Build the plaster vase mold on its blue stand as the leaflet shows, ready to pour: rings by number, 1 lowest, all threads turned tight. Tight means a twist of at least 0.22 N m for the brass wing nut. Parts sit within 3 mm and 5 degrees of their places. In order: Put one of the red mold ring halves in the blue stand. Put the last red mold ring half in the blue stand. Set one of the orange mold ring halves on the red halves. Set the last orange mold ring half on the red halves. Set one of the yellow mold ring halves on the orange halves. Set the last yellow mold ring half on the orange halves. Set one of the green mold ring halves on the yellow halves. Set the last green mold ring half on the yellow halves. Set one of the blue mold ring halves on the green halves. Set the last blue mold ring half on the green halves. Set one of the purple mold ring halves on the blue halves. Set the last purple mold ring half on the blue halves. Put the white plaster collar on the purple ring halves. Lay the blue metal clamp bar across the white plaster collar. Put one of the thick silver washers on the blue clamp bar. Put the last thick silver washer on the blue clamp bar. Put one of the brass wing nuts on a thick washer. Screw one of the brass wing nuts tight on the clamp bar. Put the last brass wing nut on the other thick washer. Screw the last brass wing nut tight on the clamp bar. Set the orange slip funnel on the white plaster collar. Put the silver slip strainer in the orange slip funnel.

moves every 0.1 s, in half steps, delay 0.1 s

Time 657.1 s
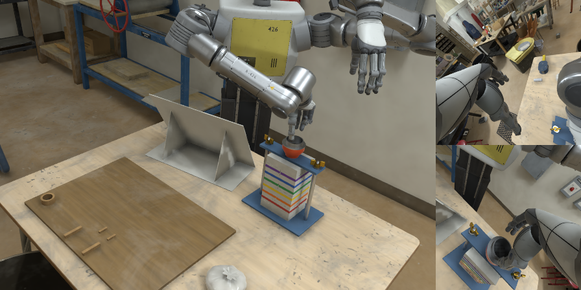C532 R569658539500600499548501588066t512509634i526592636m507592636r489544570e478584538 L597602502500600500497500600104t509510633i525388635m506387635r489387631e667589566

R420448588r500500501e419448526
R425460584
R438468570
R460478547
hold
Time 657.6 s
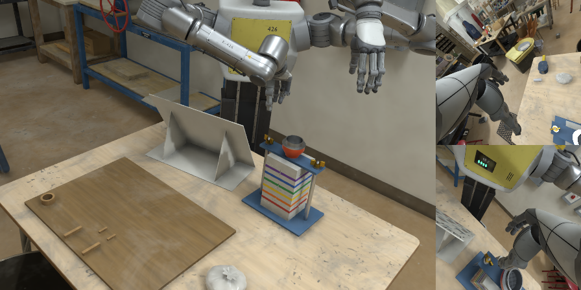C532 R551647559500600499548501588066t512510634i526592636m507592636r489544571e461573545 L596601502500600500497500600104t509510633i525388635m506387635r489387631e668589566

hold
R499500502
hold
hold
hold
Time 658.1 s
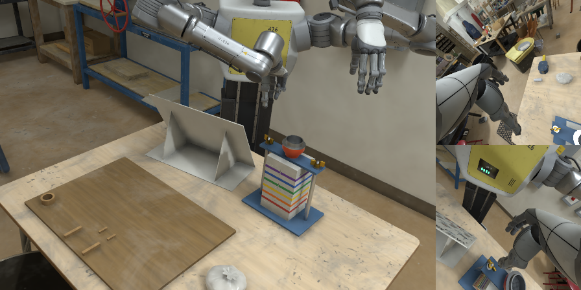C532 R550646560500600500548500588066t512510634i526592636m507592636r489544571e460573545 L597602502500600500497500600104t509510633i525388635m506387635r489387631e667589566

hold
hold
hold
hold
hold
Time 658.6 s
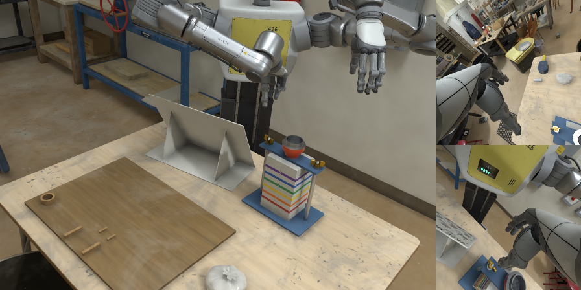C532 R550646560500600500548500588066t512510634i526592636m507592636r489544571e460573545 L596602502500600500497500600104t509510633i525388635m506387635r489387631e667589566

hold
hold
hold
hold
hold
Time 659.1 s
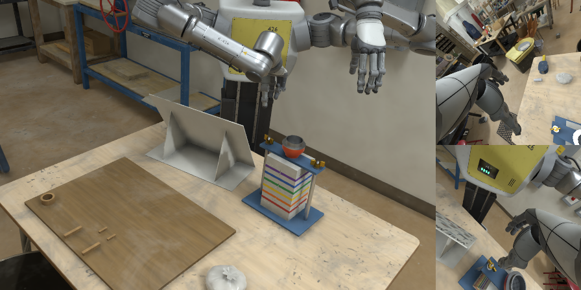C532 R550646560500600500548500588066t512510634i526592636m507592636r489544571e460573545 L596601502500600500497500600104t509510633i525388635m506387635r489387631e667589566

done
